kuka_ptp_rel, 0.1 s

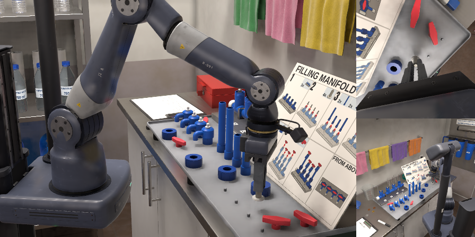R joints 17 37 78 0 66 -2, 526 -144 106, -1 0 -100, -26 -97 0, 12. Torso joints 532. Base. Camera 473 -1126 580, -12 94 -31, 99 13 -1

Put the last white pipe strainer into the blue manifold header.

PTP_REL {A1 -1.98, A2 -2.55, A3 1.96, A4 -0.01, A5 0.51, A6 2.74}
GRIP(0.1)
